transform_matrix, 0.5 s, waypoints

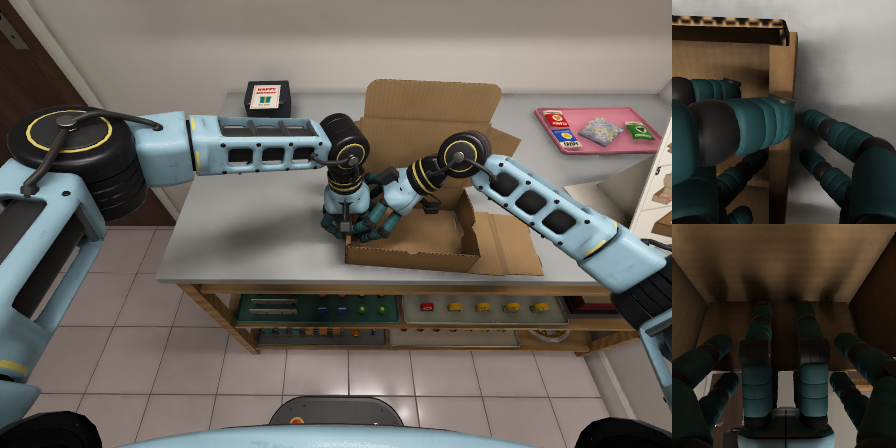R 478 -43 877, 4 67 -74, -100 6 0, 79, tips 19 -48 131, 19 47 131, -19 48 131, -19 -47 131. L 478 -25 831, 0 -9 -100, 4 99 -9, 26, tips 19 21 131, 19 -21 131, -19 -21 131, -19 21 131. Base. Head 1 55. Camera 123 0 1342, 58 1 -82, 1 -100 0
right matrix: -0.044 -0.998 0.039 0.478 -0.736 0.058 0.674 -0.043 -0.676 0.001 -0.737 0.877; gripper: 0.079; thumb: 0.019 -0.048 0.131; index: 0.019 0.047 0.131; middle: -0.019 0.048 0.131; ring: -0.019 -0.047 0.131
left matrix: -0.999 0.044 0.000 0.478 0.044 0.995 -0.090 -0.025 -0.004 -0.090 -0.996 0.831; gripper: 0.026; thumb: 0.019 0.021 0.131; index: 0.019 -0.021 0.131; middle: -0.019 -0.021 0.131; ring: -0.019 0.021 0.131
base: 0.000 0.000 0.000
head: 0.010 0.954

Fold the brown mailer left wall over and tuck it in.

right matrix: -0.050 -0.998 0.044 0.477 -0.749 0.066 0.659 -0.047 -0.660 0.000 -0.751 0.878; index: 0.019 0.048 0.131; middle: -0.019 0.047 0.131; ring: -0.019 -0.049 0.131
left matrix: -0.999 0.044 -0.001 0.479 0.043 0.995 -0.090 -0.025 -0.003 -0.090 -0.996 0.830; gripper: 0.027
